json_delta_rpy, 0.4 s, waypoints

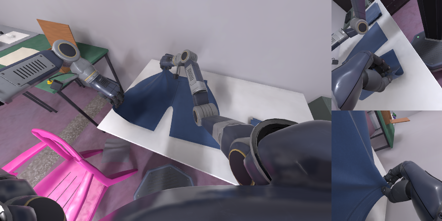R 753 -192 855, 54 -11 -84, 52 82 23, 0, tips 16 43 123, 24 58 126, 4 58 126, -13 51 121, -27 52 110. L 464 128 919, 2 3 -100, 54 84 4, 0, tips 17 -44 122, 23 -57 125, 4 -53 124, -12 -51 122, -27 -53 109. Base. Head -15 56. Camera 103 -18 1330, 54 -14 -83, -26 -97 0

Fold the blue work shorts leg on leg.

{"right": {"position": {"x": -2.4, "y": -1.4, "z": -8.0}, "rotation": {"roll": 0.2, "pitch": 1.0, "yaw": 0.0}, "thumb": {"thumb_x": 2.6, "thumb_y": 24.8, "thumb_z": -12.2}, "index": {"index_x": -3.8, "index_y": -17.3, "index_z": -7.4}, "middle": {"middle_x": 0.3, "middle_y": -9.4, "middle_z": -4.2}, "ring": {"ring_x": 0.0, "ring_y": 0.6, "ring_z": -0.1}, "little": {"little_x": 0.1, "little_y": 0.0, "little_z": 0.0}}, "left": {"position": {"x": 0.0, "y": 0.1, "z": 0.3}, "rotation": {"roll": -0.1, "pitch": 0.0, "yaw": 0.0}, "thumb": {"thumb_x": 1.2, "thumb_y": -22.7, "thumb_z": -11.9}, "index": {"index_x": -3.1, "index_y": 16.5, "index_z": -7.2}, "middle": {"middle_x": 0.5, "middle_y": 4.2, "middle_z": -2.4}, "ring": {"ring_x": 0.0, "ring_y": 0.3, "ring_z": -0.1}, "little": {"little_x": -0.2, "little_y": -1.4, "little_z": 0.0}}, "base": {"forward": 0.6, "left": 0.1, "turn_left": 0.1}}
